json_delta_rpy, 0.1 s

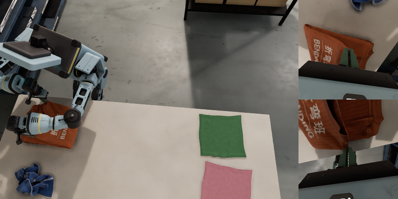R 329 14 1010, -1 -1 -100, 34 -94 0, 4. L 564 101 1010, 0 0 -100, 34 -94 0, 5. Base. Camera 639 1010 2418, -40 -23 -89, -45 89 -3

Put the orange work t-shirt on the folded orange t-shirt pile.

{"right": {"grip": 0.06}, "left": {"grip": 0.06}, "base": {"forward": 2.6, "left": -6.8, "turn_left": 0.0}}
